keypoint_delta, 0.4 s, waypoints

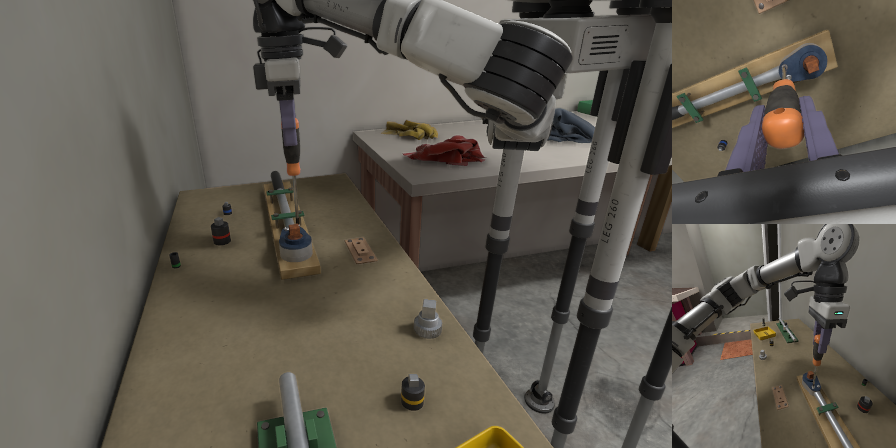R -82 171 694, 2 100 1, 7 1 -100, 29. Camera 392, -2 44 90, 100 4 0

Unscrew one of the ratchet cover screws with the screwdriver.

R501503498476501486519501521
